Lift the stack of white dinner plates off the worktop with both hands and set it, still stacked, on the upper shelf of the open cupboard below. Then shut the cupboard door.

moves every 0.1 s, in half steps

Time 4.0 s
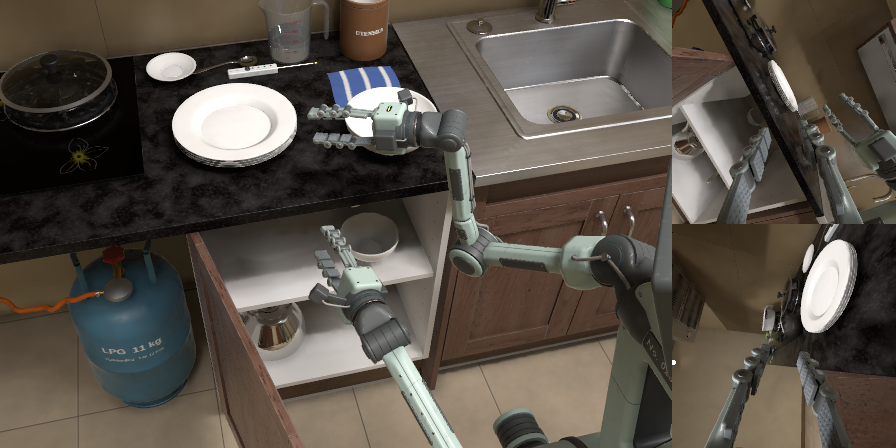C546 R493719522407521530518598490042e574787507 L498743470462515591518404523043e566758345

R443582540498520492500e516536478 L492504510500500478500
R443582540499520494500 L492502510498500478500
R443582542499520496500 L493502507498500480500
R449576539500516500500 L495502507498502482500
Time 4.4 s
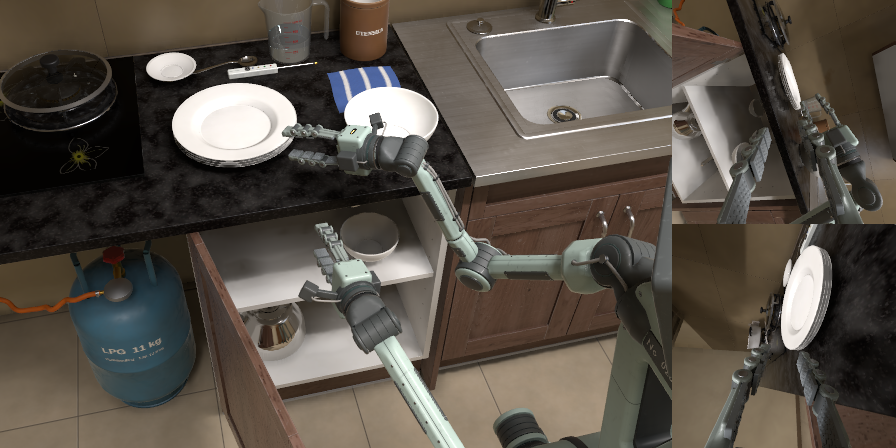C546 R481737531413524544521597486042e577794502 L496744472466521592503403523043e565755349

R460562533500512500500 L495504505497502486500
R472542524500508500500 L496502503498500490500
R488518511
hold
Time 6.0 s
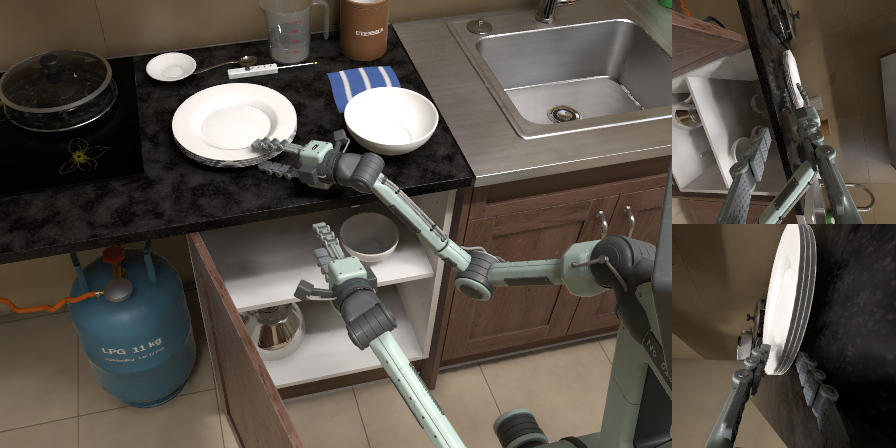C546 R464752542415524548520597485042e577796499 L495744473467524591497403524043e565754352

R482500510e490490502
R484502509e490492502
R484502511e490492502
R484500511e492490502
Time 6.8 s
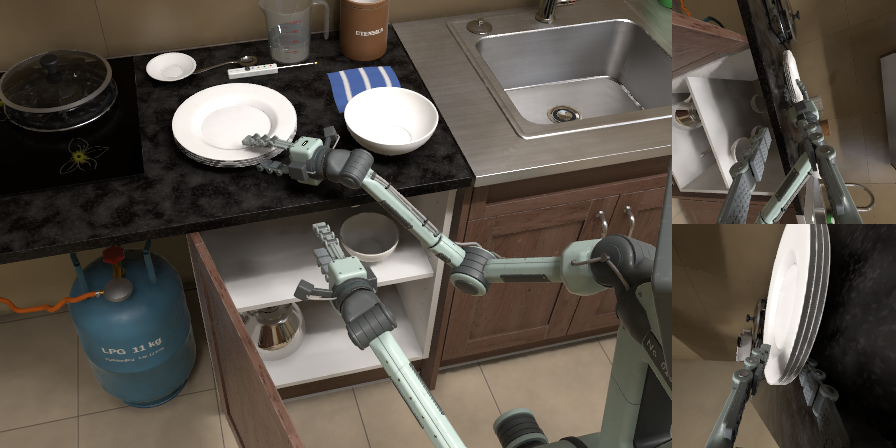C546 R460753545416524548520597485042e574793499 L496744473467524591497403524043e565754352

R498500500498502500460
R500500500498500502460
R500500500500500502460
hold
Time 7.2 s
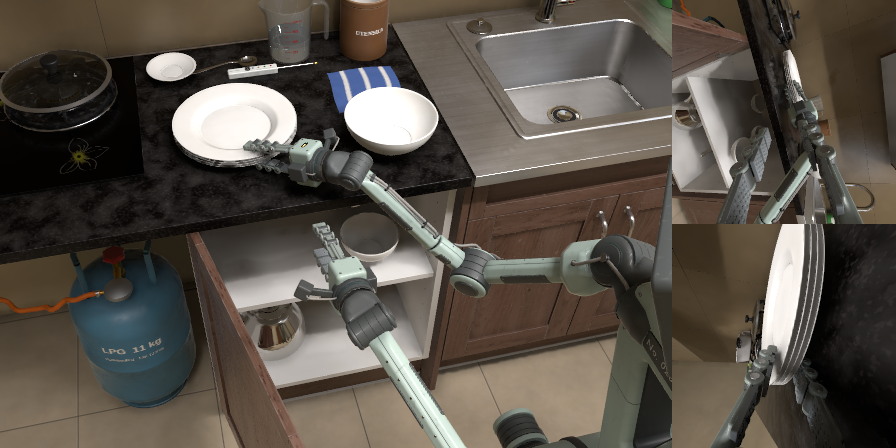C546 R460754545416524548519597484023e574794499 L495744473468524591497403525043e565754352

hold
hold
hold
hold
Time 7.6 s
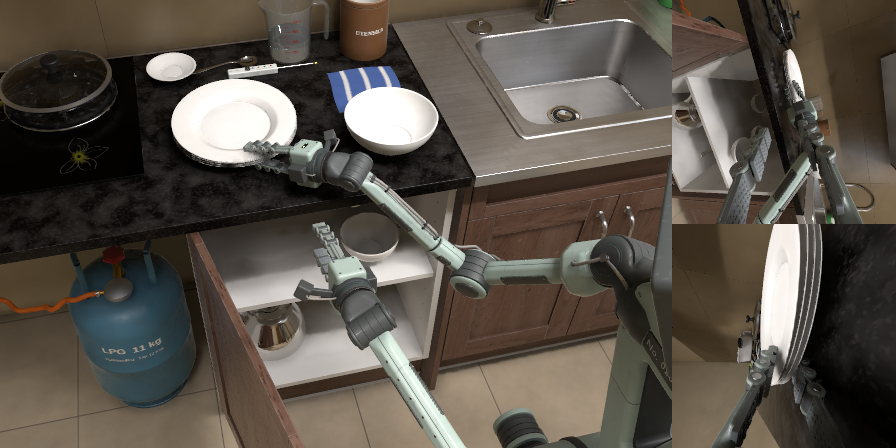C546 R460754545415524548518597484020e574794498 L495744473468524591497403525043e565754352

hold
hold
hold
hold
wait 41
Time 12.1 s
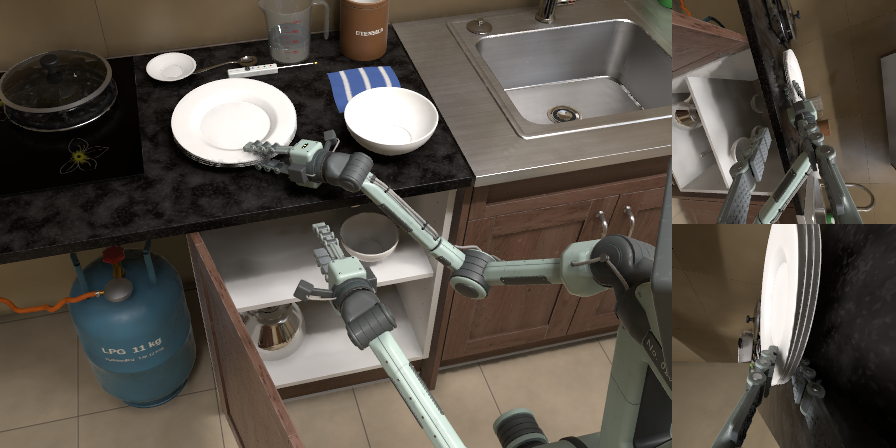C546 R460754545415524548518597483020e574794498 L495744473467524591497403525043e565754352

R507490493504496497500
R515490483504494497500
R524490467503492495500
R530490457503490495500
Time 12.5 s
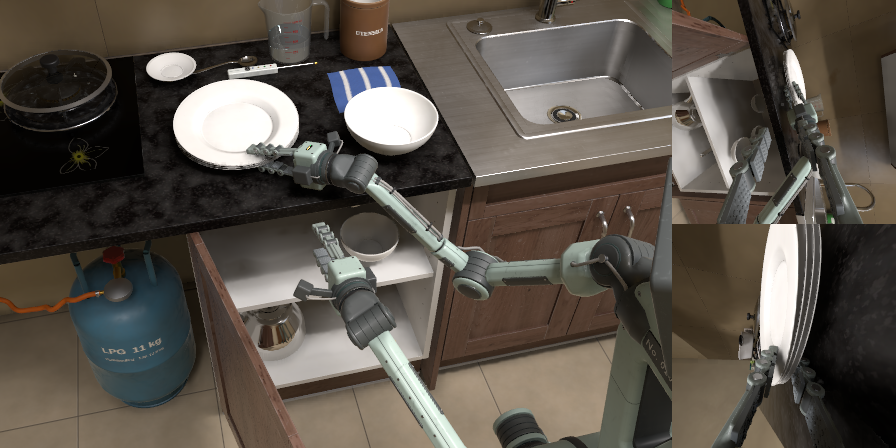C546 R462754542414523546518597484020e576796498 L495744473468524591497403525043e565754352

R534490454503488495500
R536490454503486495500
R537490452504486497500
R538490454504486497500
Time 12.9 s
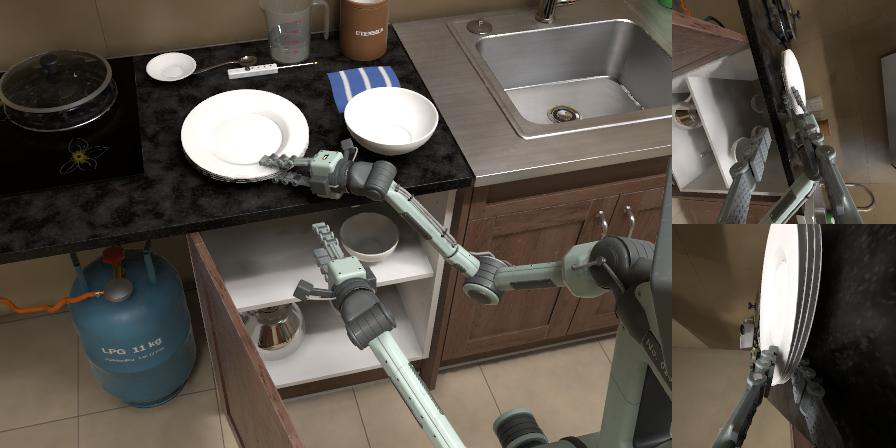C546 R470754533411523539519597486020e583801499 L495744473468524591497403525043e565754352

R538490456503486495500 L500498498
R540490455504486497500e524510505
R542490455504486497500e525512503
R542490457504484497500e526508507
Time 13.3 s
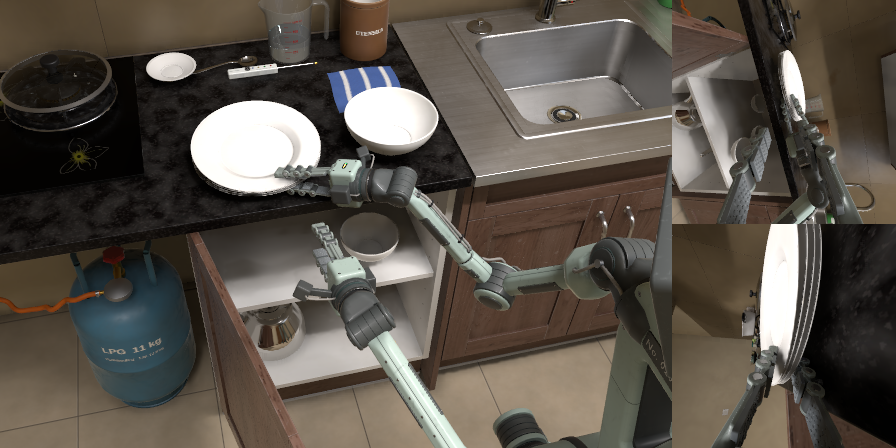C546 R478754525408523532520597487020e589805498 L495744473468524591497403525043e565754352

R543490461504484497500
R544492463504486497500
R545490462504486497500
R548490464504484497500
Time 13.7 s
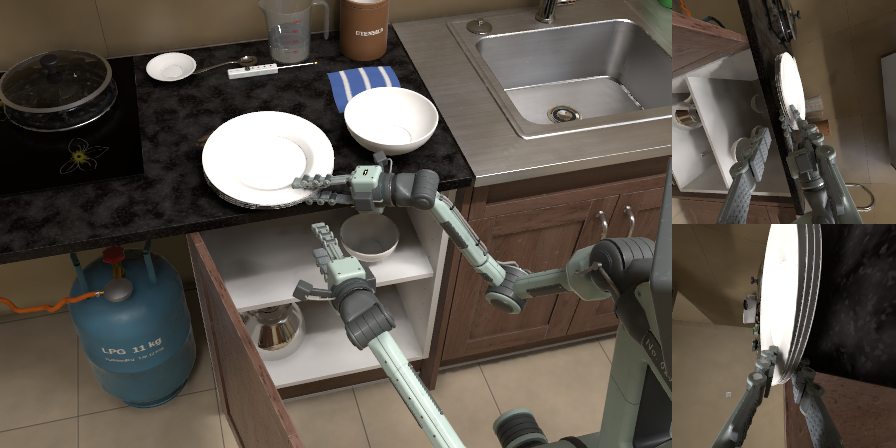C546 R487754517405523523521597489020e596808499 L495744473468524591497403525043e565754352

R548492464504484497500
R546492466504486497500
R547492468504486497500
R549492470505486497500e527506505
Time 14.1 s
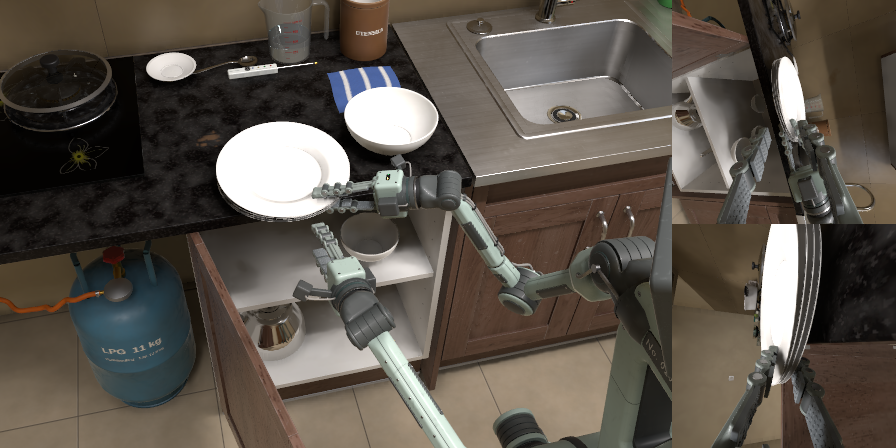C546 R497754511404524513523597491020e603810500 L495744473468524591497403525043e565754352

R551492471506486499500
R550494474504486499500
R549492478504486499500
R543492481505488497500
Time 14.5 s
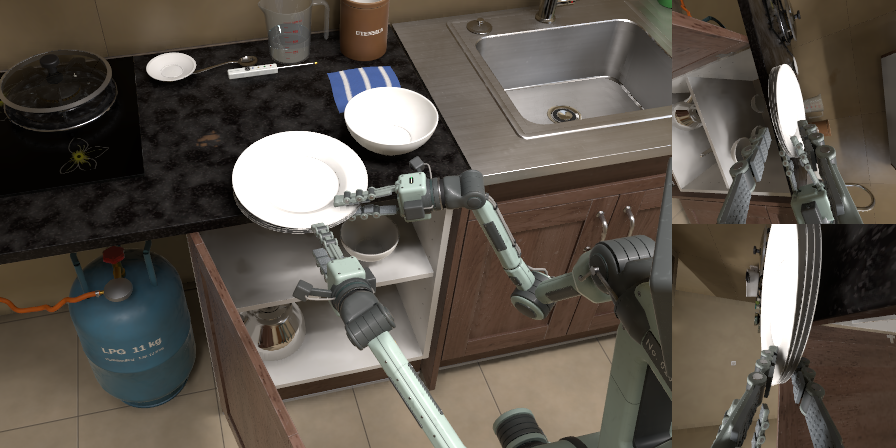C546 R508754506403524503523597494020e610812499 L495744473468524591497403525043e565754352

R536494485506490499500
R526494489504492499500
R515494493
hold
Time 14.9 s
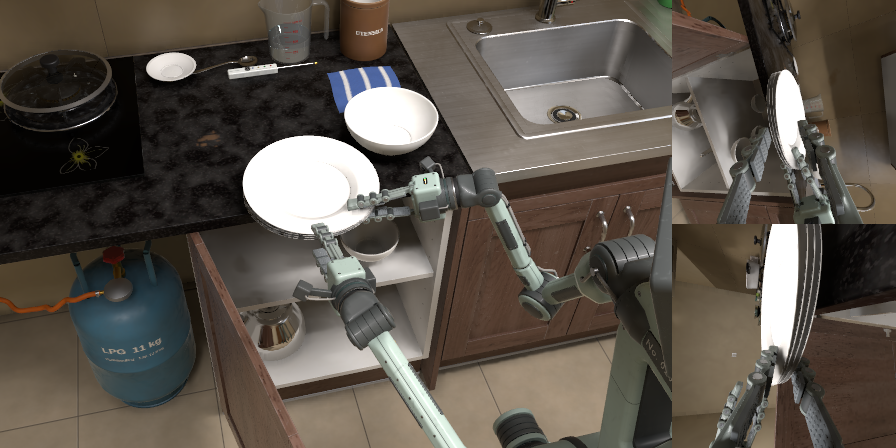C546 R513753504403524499524597495020e614813499 L495744473468524591497403525043e565754352

hold
hold
hold
L504496497
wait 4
L502496500
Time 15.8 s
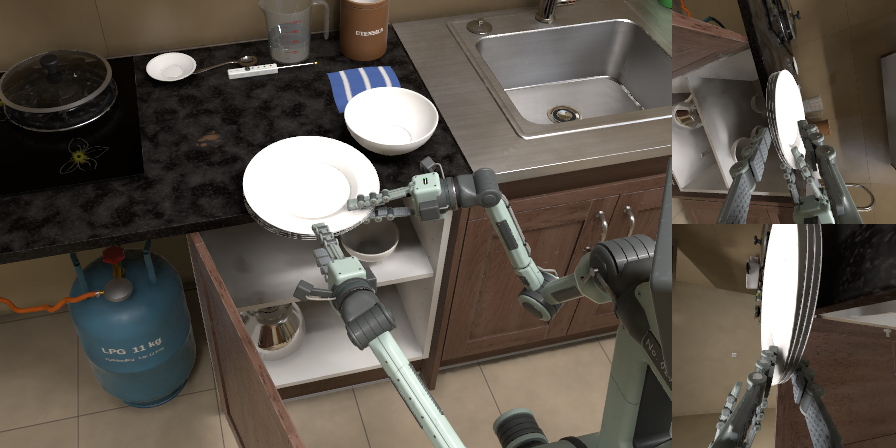C546 R513753504403524499524597495020e614813499 L495744472467524591497403525043e565754351

hold
hold
hold
hold
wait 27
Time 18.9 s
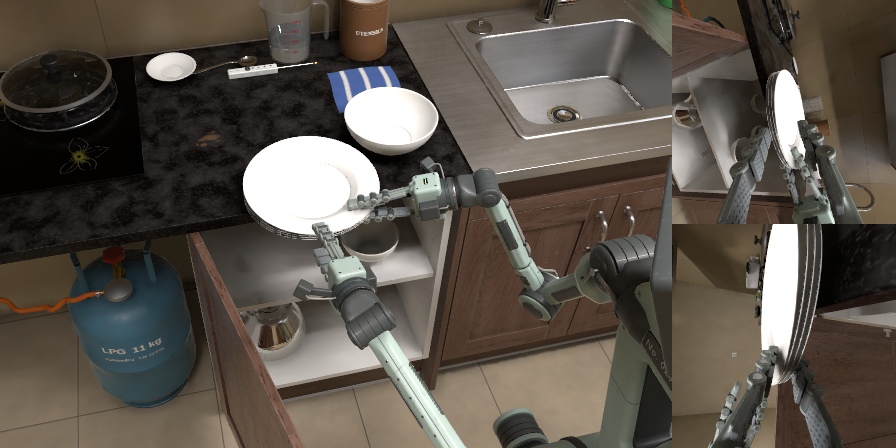C546 R513753503403524499524597495020e614813499 L495744473468524591497403525043e565753351

L507514505500500500512
L511528512
L512534520
L511534526
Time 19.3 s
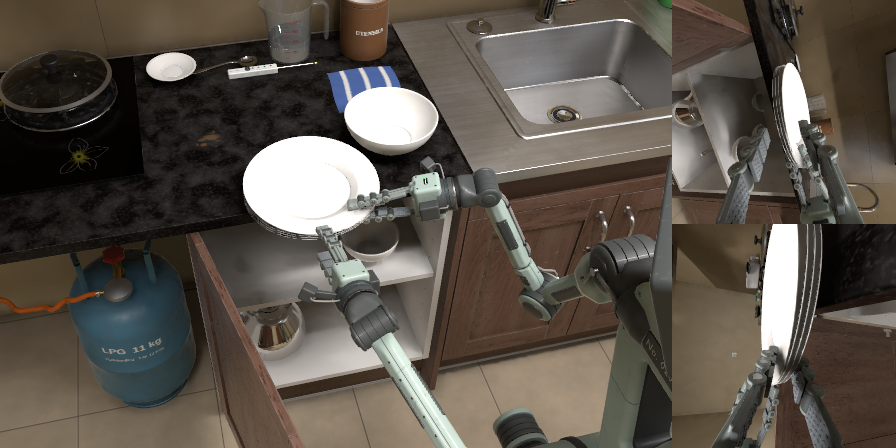C546 R513753503403524499524597495020e614813499 L497750476468524591497403525050e565756353

L504524532
L499510537
L498500533
L498498523
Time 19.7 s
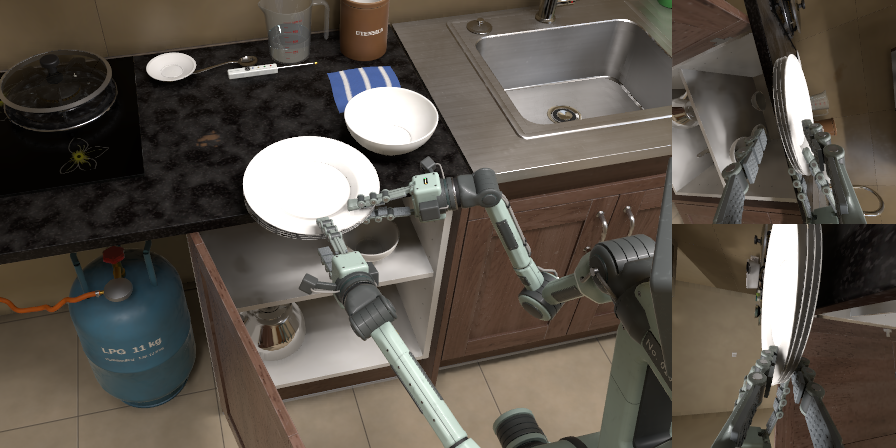C546 R513753503403524498524597495020e614813499 L497753483468524591497403525055e566757360

L498498519
L498498519
L498498519
L498498519
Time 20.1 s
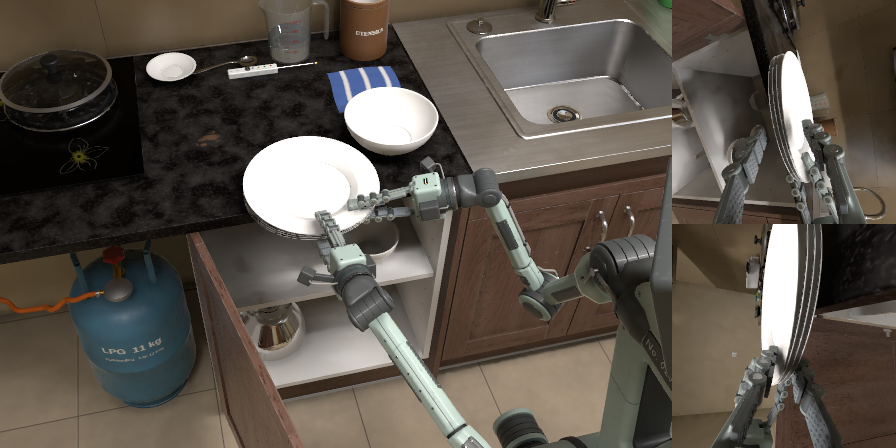C546 R513753503403524498524597495020e614813499 L496753488468524591497403525055e566756365

L498498519
L499498516
L500498510
hold
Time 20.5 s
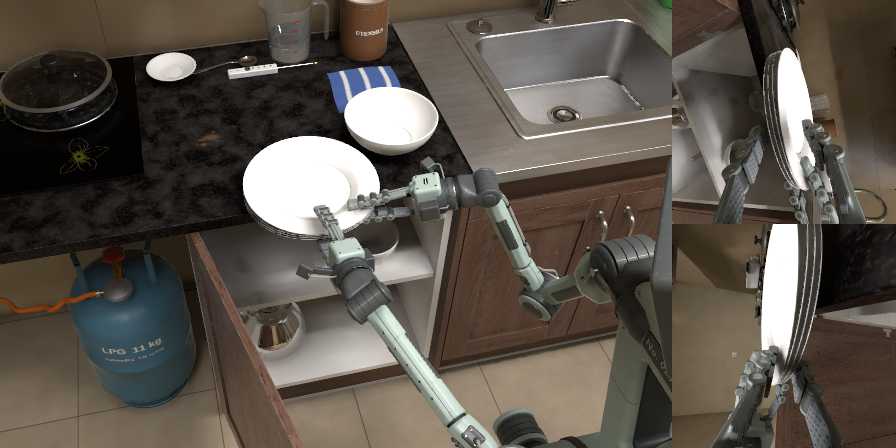C546 R513753503403524498524597495020e614813499 L496753491468524591497403525055e567755369

hold
L502498498500500500460
L502498498500500500460
L502498498500500500460
hold
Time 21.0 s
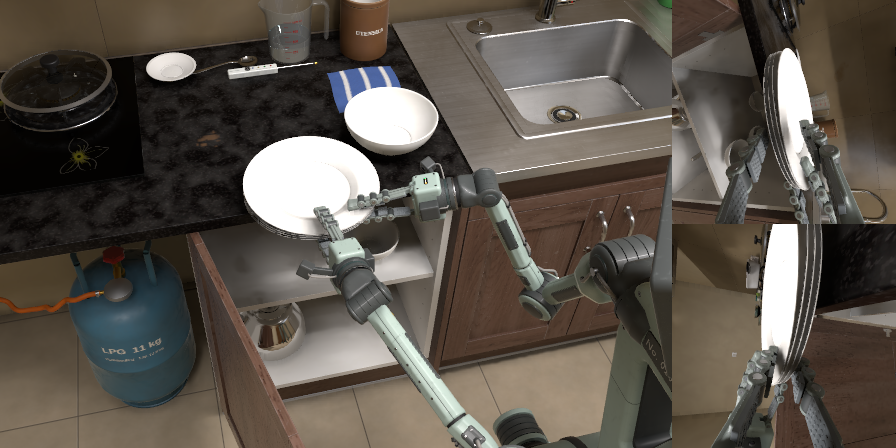C546 R513753503403524498524597495020e614813499 L496753491468525591497403525043e567755369

L502498500500500500460
L502498500500500500463
hold
hold
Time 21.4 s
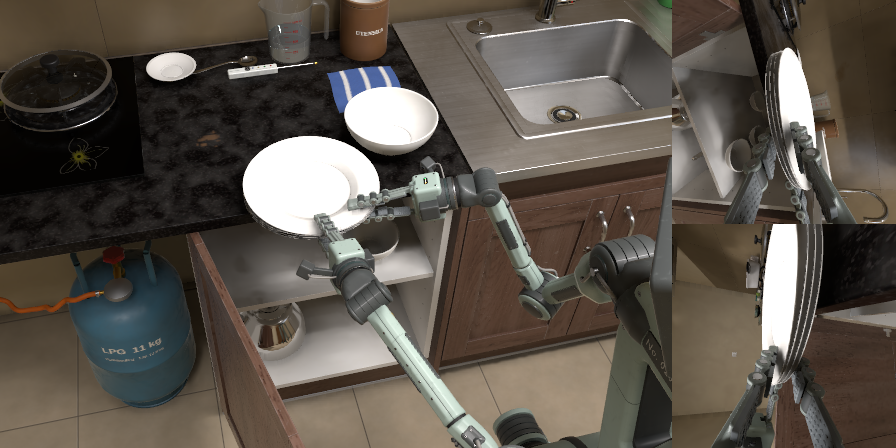C546 R513753503403524498524597495020e614813499 L496753491468525591496403525020e567755369

hold
hold
hold
hold
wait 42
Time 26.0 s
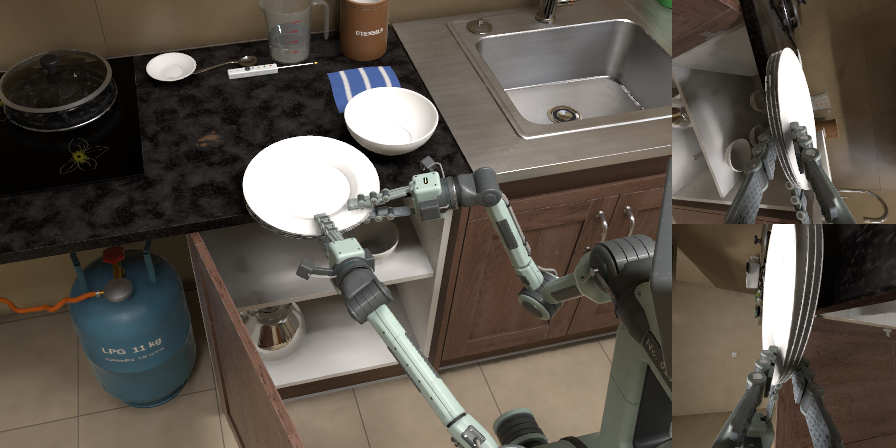C546 R513753503403524498524597495020e614813499 L496753491468525591496403525020e567754369

R502498500500500500500
hold
hold
hold
R502498498502500500528
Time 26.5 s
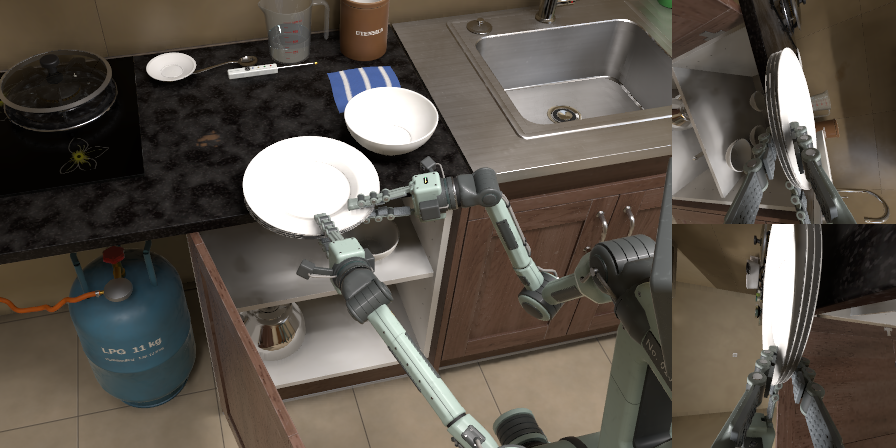C546 R513753504403524498524597494020e614813499 L496753491468525591497403526020e567754369

hold
hold
R502496500
hold
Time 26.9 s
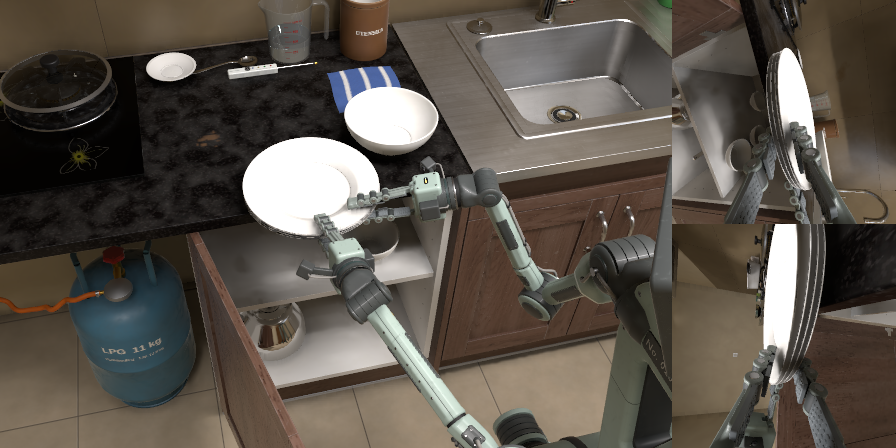C546 R513753503403523498523597494029e614813499 L496753491468525591496403525020e567754369

L502494500502500502500
hold
hold
R502500500
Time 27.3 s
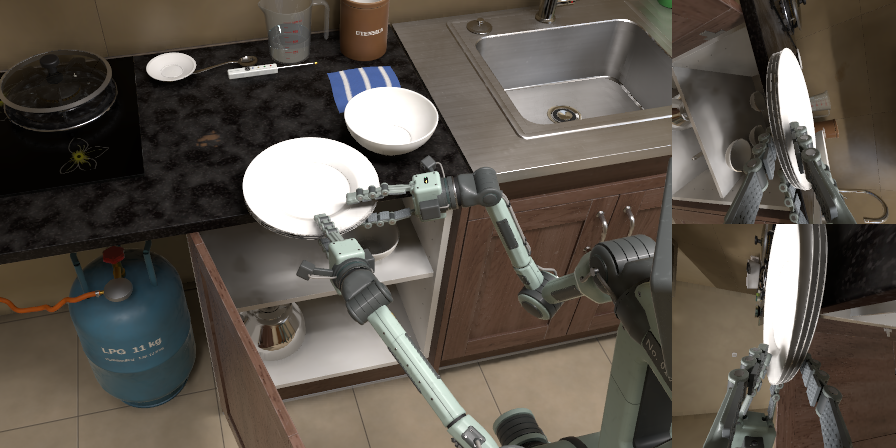C546 R513753503403524499524597495048e614813499 L496753491468525591496403525020e567755369

R516500499504498499500
R536500499
R553498502
R562498502
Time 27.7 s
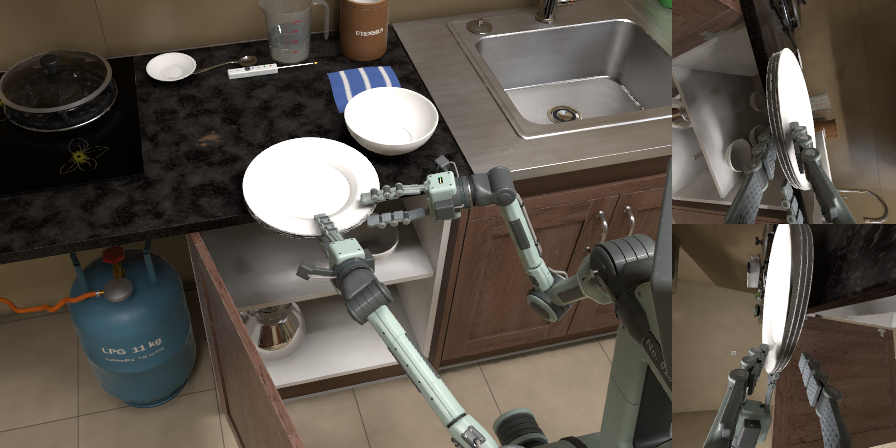C546 R522753504403524498524597497048e619814499 L496753491468525591496403525020e567755369

R555496518500502498500e524504497
R538494539499504494503e507492515
R519494555500504490500e496480531 L500494500
R505492564500504490504
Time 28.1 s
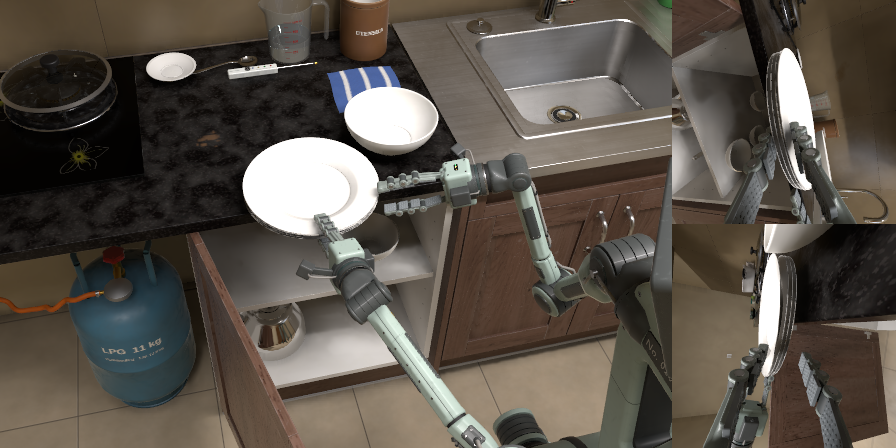C546 R529752513404529500529596496048e622812501 L495753491468525591496403525020e567755369

R499492567498506492500
R499492567498508492505
R501492565501516494500
R502492559503524495500
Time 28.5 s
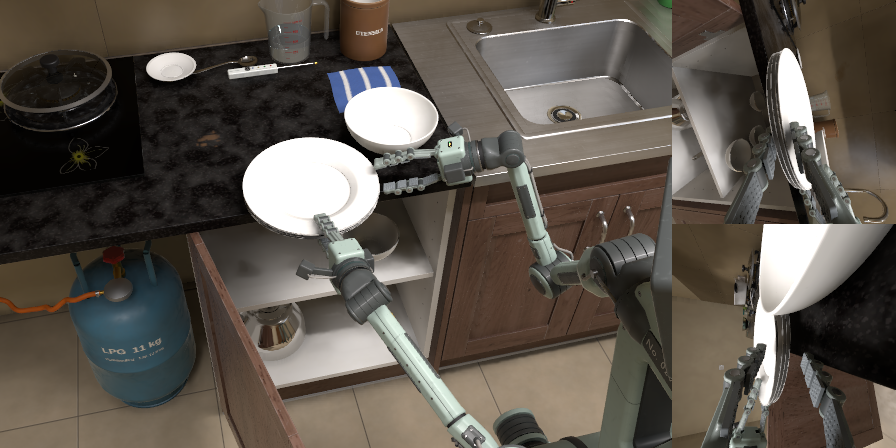C546 R528750527406534508533594493054e620807509 L495753491468525591496403525020e567755369

R501496536506530501500
R500500512509532504500
R503500493509534506500
R503502485510534508500
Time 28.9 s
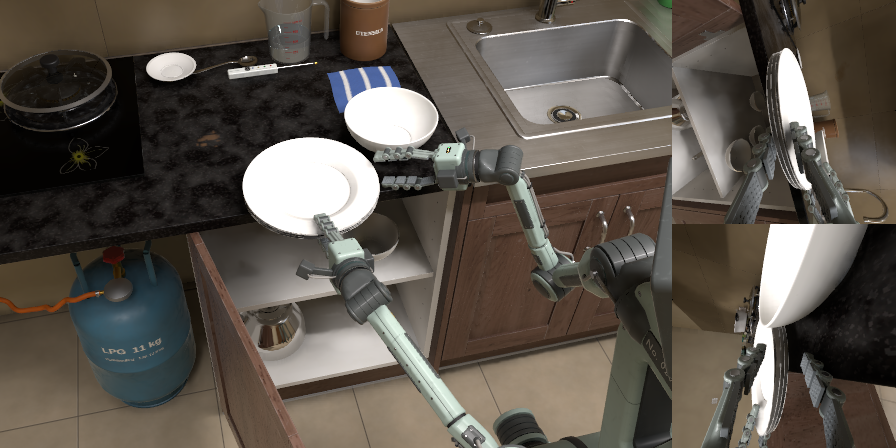C546 R528751530410530533529595491054e621808508 L495753491468525591496403525020e567755369

R494502489510528508500e495516476
R482502500509520504500e485510487
R473500507505512503500e484500499
R472500512502506502500e485496505
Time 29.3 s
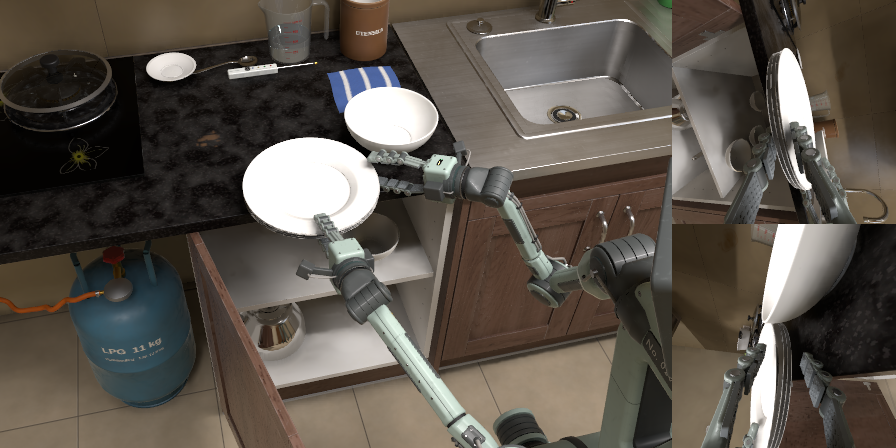C546 R524751530415525547524597492054e619809505 L495753491468525591496403525020e567755369

R476500513
R480500512
R484500511
R484500509
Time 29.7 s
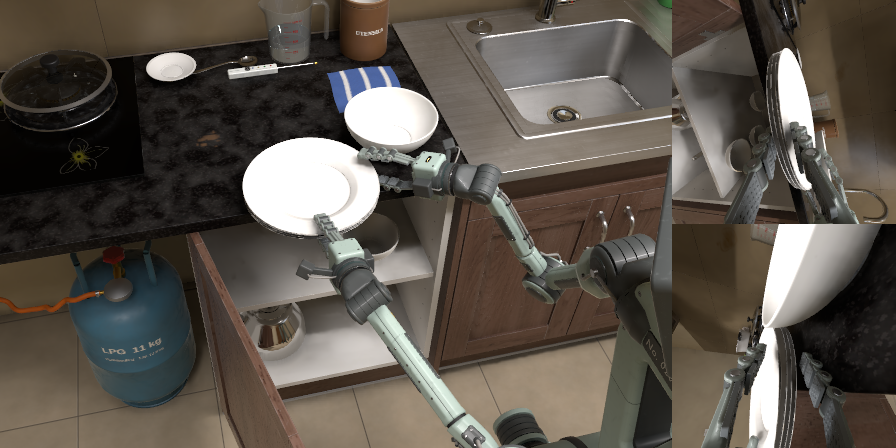C546 R519751533415525547524597492054e616808506 L495753491468525591496403525020e567755369

R484500509500502502500
R484500509
R489500506
hold
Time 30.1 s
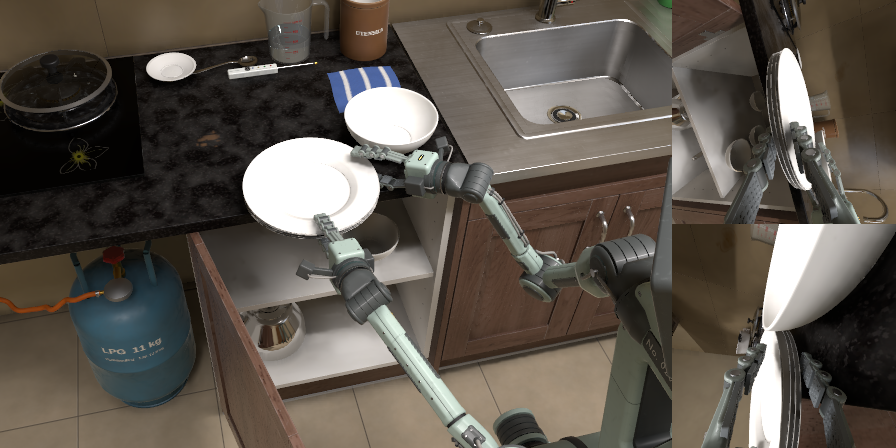C546 R516751534416524548524597492053e615808507 L495753491468525591496403525020e567755369

hold
R500500500500500500460
R500500500500500500460
R500500500500500500460
hold
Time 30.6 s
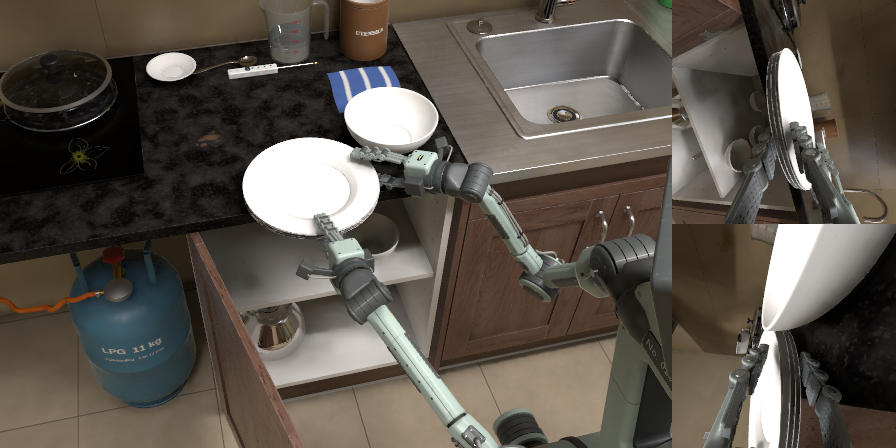C546 R516752534416525548524597492041e615807507 L495753491468525591496403525020e567755369

R502498500500500500460
R502496500502500502464
hold
R500494498498500500500
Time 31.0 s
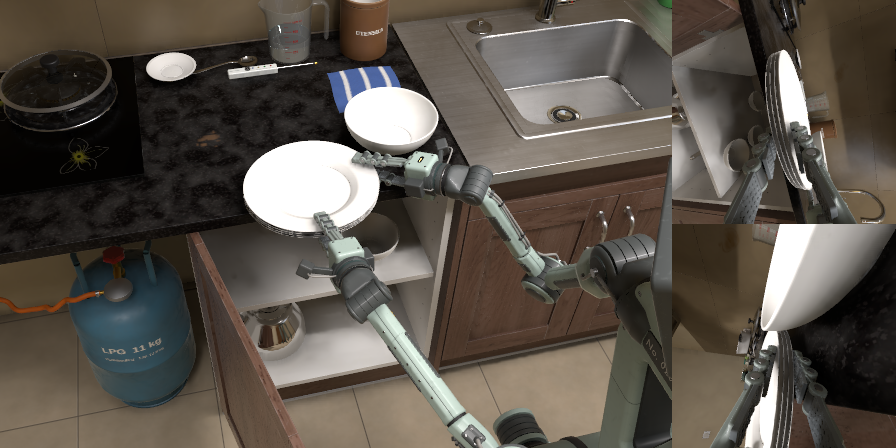C546 R516752534415523548523597494023e616808506 L495752491468524591495403524021e567754369

hold
hold
hold
R500494498
hold
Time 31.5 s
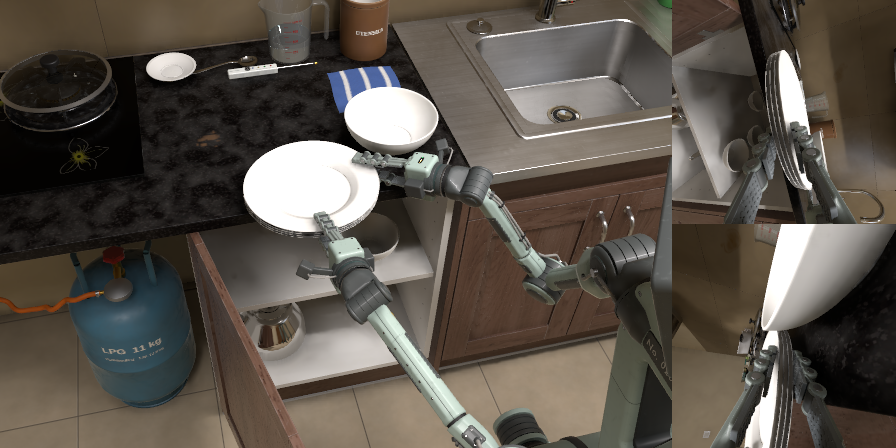C546 R516752534415522548522597495022e616809506 L495752491468524592495403524021e567755369

hold
hold
hold
hold
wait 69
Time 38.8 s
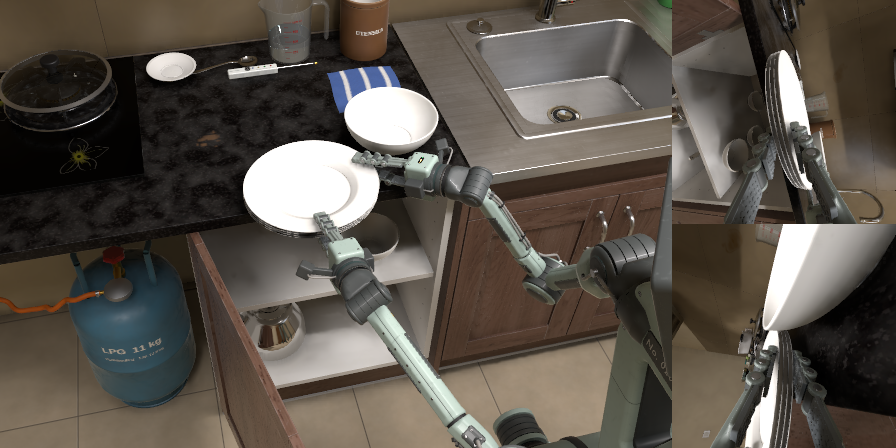C546 R516752534415521548522597496022e616808506 L495752491468524592495403524021e567755369

hold
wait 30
R502498498494500501500 L504496499499500506500
R504496497497500505500 L504490497502500512500
R505486497500500508500 L505480497505500515500
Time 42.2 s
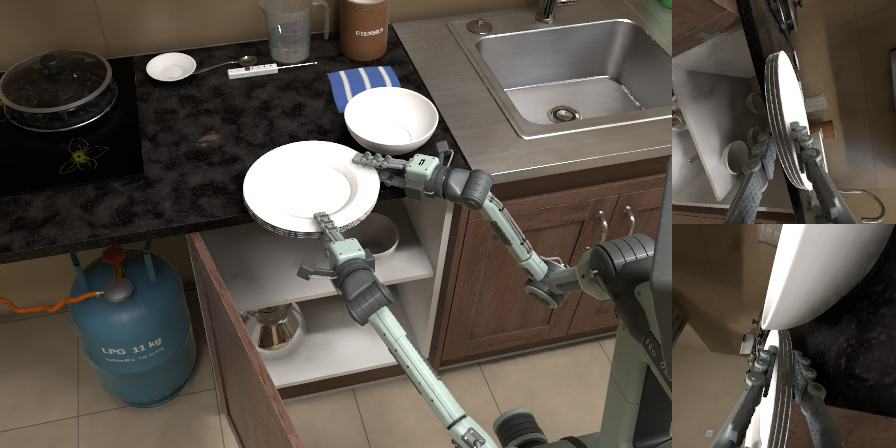C546 R516752534415518549519598497021e618810505 L495752491467522592498403522021e567755369

R505476495503500514500 L507472495508500521500
R507462493506498519500 L510460490509500525500
R504448487507496525500 L515452483509498527500
R495446476504490522500 L518446468507490523500e494506452
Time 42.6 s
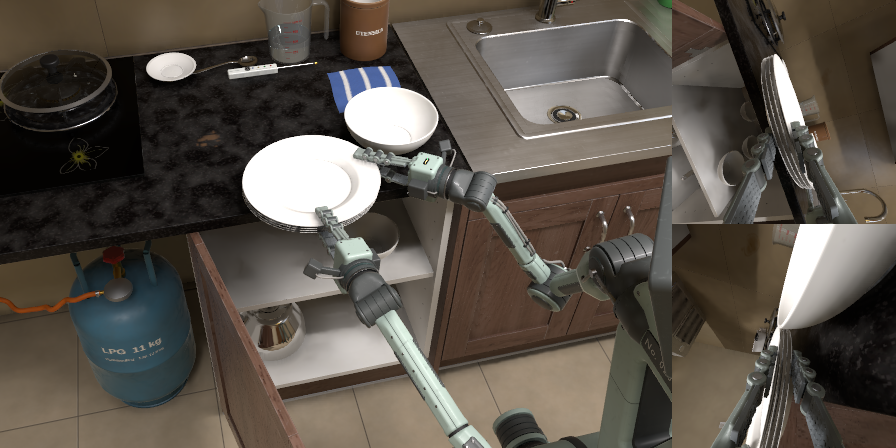C546 R516746532411508546510599502020e619811503 L496746489461514591508402519023e566756364

R487452464500482512500 L521452451505484515500e494510442
R482452453500478508500 L523456440504482511500
R481454447499478506500 L526456436504480511500
R485468438497478507500 L528468427502480510500
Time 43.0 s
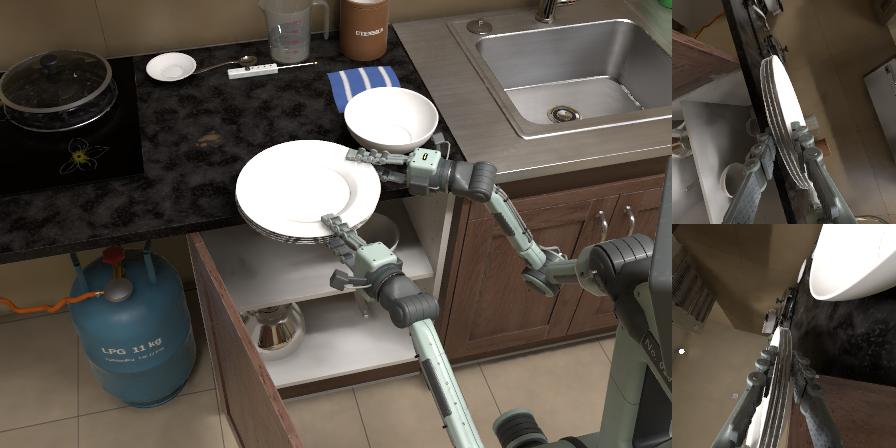C546 R512739522405508529509599504020e616806509 L500739475444514582505402520023e567763354

R488484429495478507500e488504492 L529484419502484510500e518554449
R492494428497482507500 L525494422504488509500e523556453
R493496434495486507500 L523496430502490510500
R496498450495488505500 L520496445502492510500
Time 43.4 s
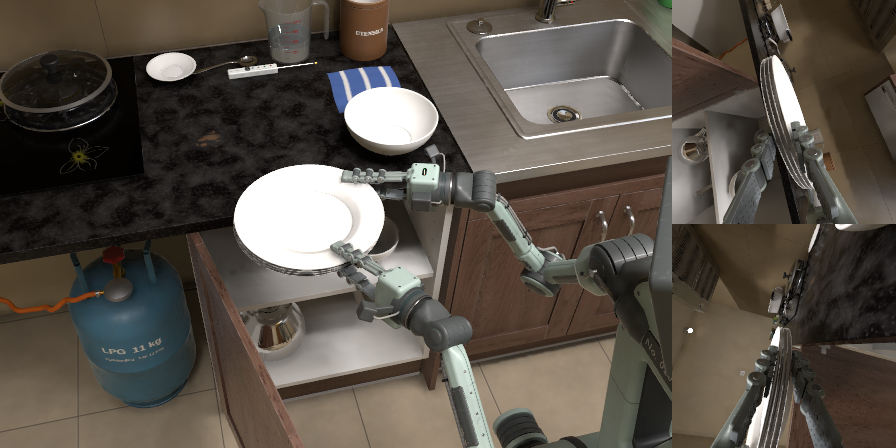C546 R509740506401507515508599506020e616806509 L505740459433514573502402521023e572775347

R498496462495492505500 L516496460502496510500
R500496478495496505500 L512494477
L508490490500502512500
hold
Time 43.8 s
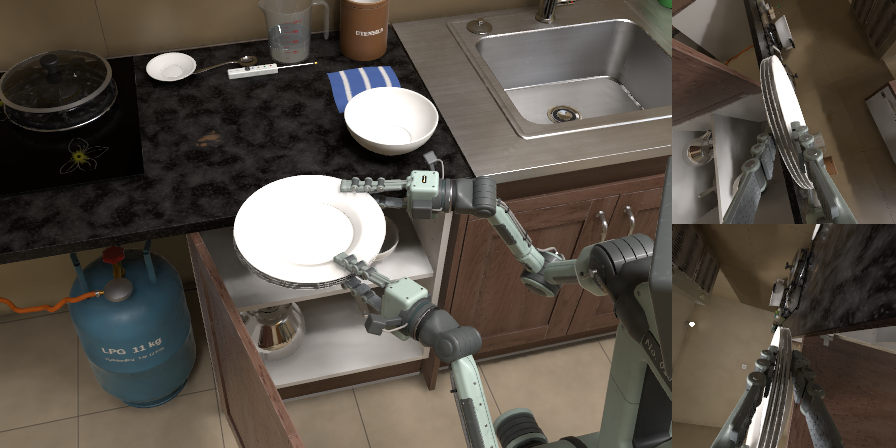C546 R509740502401507512508599506020e616806509 L506740454431514571502402521023e574778344

hold
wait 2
R502494500 L506492501
R502500500e494520489 L506500501502504510500e500510492
R502512500e494530489 L506510501e500522492
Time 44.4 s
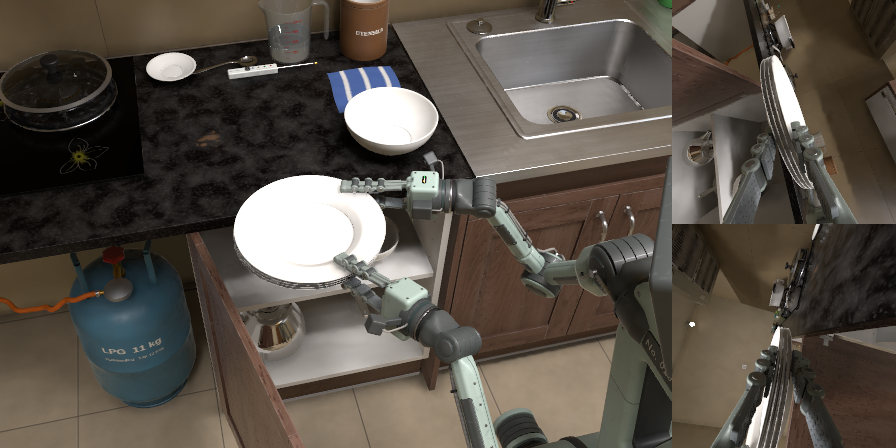C546 R509741502401507512508599506020e616807509 L506741454431514571502402521023e574779344

R502522500e496538491 L506520501e501534494
R502528500e500544490 L506526501e503542493
R502536500e503550485 L506536501e505548493
R502540500e505552483 L506538501e507550493
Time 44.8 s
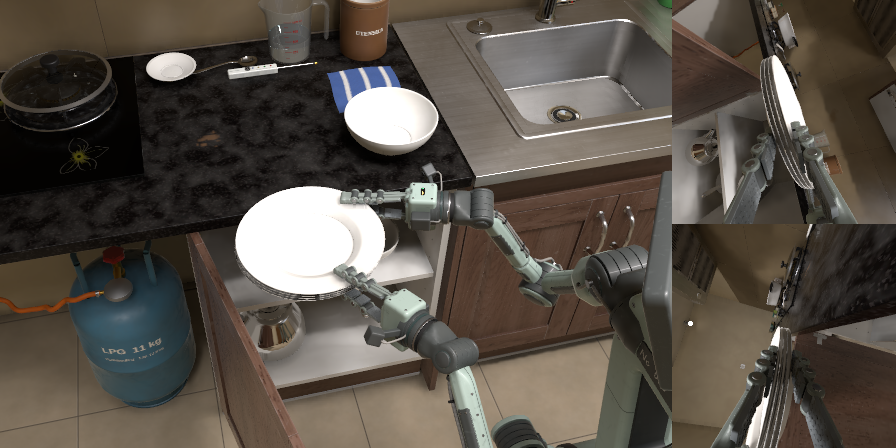C546 R509749502401507512508599506020e616815508 L506750454431514571502402521023e574787343

R502536500e502548487 L506534501e505546493
R504530499e498546490 L508528498e503544493
R502528500e496546491 L506528501e503544493
R502528502e496544491 L506526501e503542493
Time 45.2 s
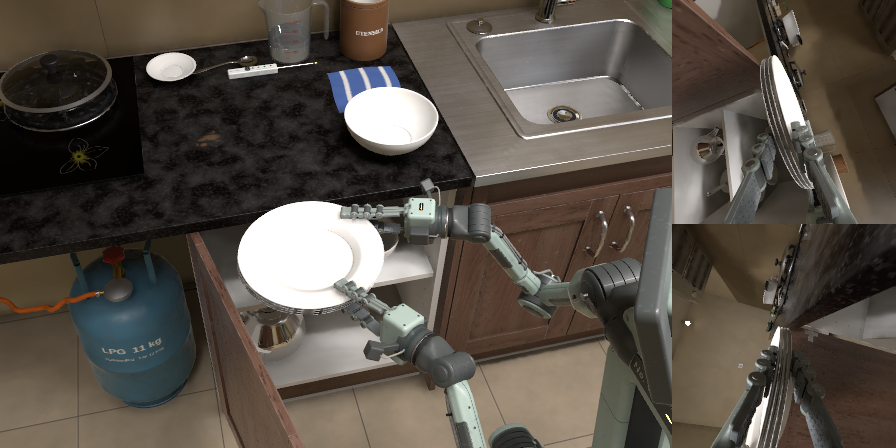C546 R509759502401507512508599506020e617824507 L506759454431514571501402521023e574796343

R502526502e496544493 L506526501e501540494
R502528500e496546491 L506528499e503544493
R502530500e496546491 L506528499e503544493
R502528500e496546493 L506528499e503542493
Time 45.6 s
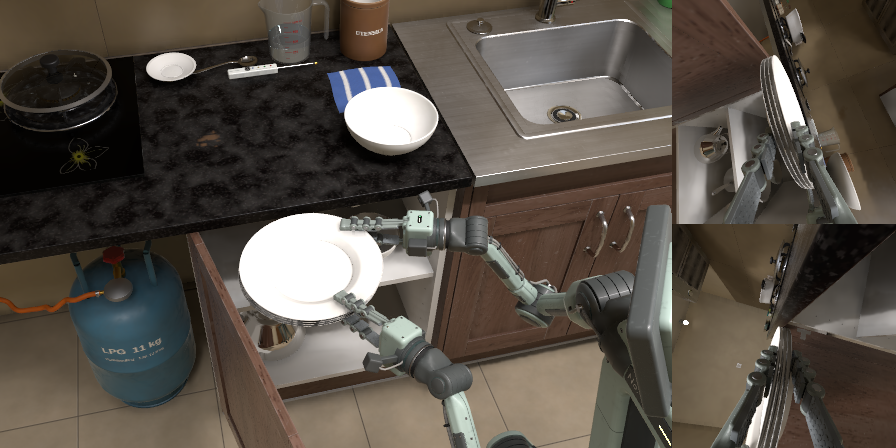C546 R509767502401508512508599506020e617833507 L506768454431514571501402521023e574804343

R502528502e498546490 L506528501e503544493
R502528500e498546490 L506528501e503544493
R500530500e496546491 L504528499e503542493
R502526500e495544493 L506526499e501540494
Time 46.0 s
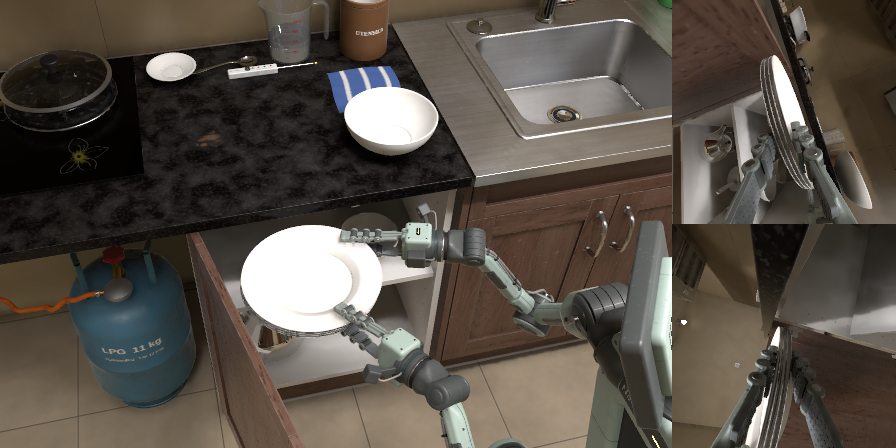C546 R509776502401507512508599506020e617841507 L506776454431514571501402521023e574813343

R502528500e496544493 L506526501e503542493
R502528502e498546490 L506528501e503544493
R500530500e496546491 L504528501e503542493
R500530500e496546491 L504530501e503544493
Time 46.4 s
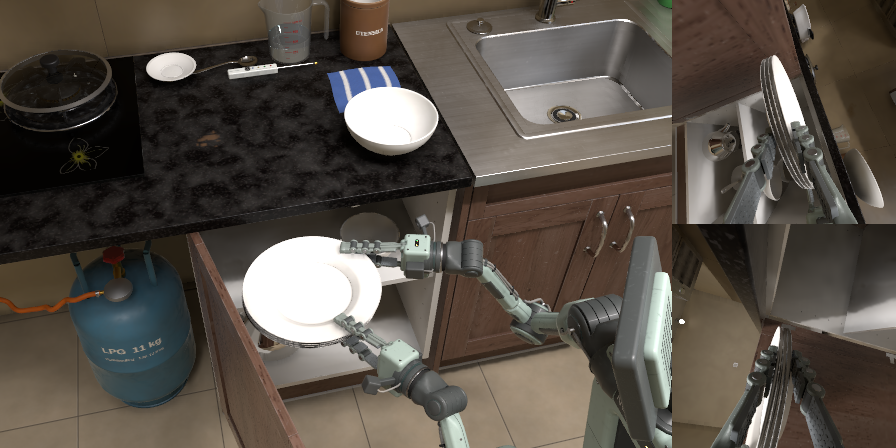C546 R509784502401507512508599506020e617849508 L506784454431514571501402521023e574821344

R502530500e496546491 L506530499e503544493
R502528500e496546491 L506528499e503544493
R502528500e496546491 L506526501e503542493
R500526502e495544493 L504524501e501540494
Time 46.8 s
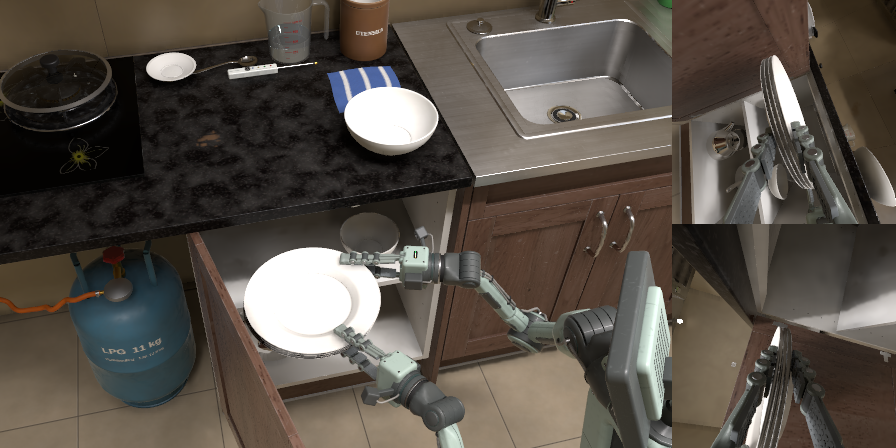C546 R509793502401507512508599506020e617858508 L506793454431514571501402521023e574830343

R500520502e489540498 L504520501e499536494
R500508500e487530498 L504508499e499528494
R502498500e491518494 L506498499e501516494
Re496510491
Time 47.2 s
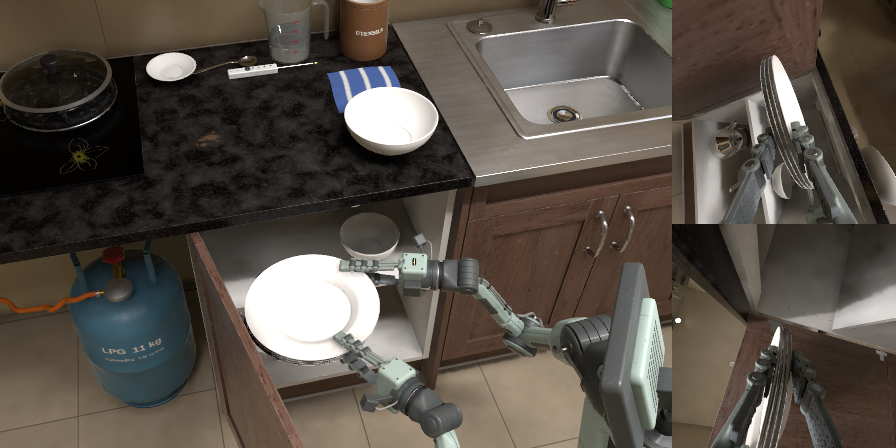C546 R509797502401508512508599506020e615863509 L506797454431514571501402521023e573835344

hold
hold
hold
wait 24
R503496514493502505500 L502494512500506510500
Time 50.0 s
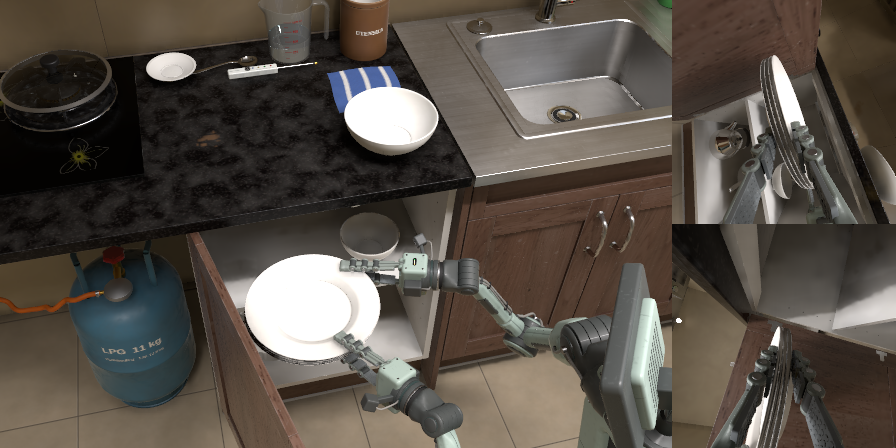C546 R509797502401507512508599506020e615863509 L506797454431514571501402521023e574835344

R506502527493506505500 L501500526500508510500
R508508541495508505500 L500508543502510510500
R508514549495510505500 L498514551502512510500
R510524559495512505500 L498524562502514512500e499498525
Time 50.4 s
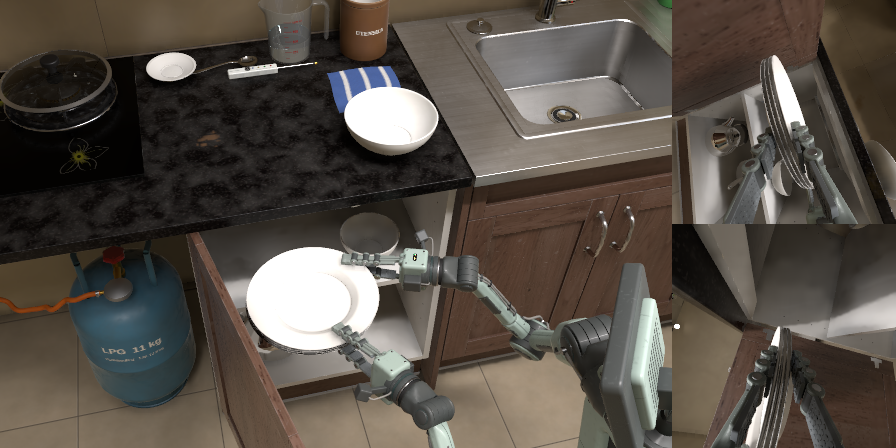C546 R510801510402507517508599506020e620865507 L505800463435514575503402521023e573834349

R513532563495514505500 L497532566502514510500
R512544559495512505500 L500544561502514510500
R510556551495510505500e540528453 L500556553502512510500
R510566539495508505500 L504566540504510509500
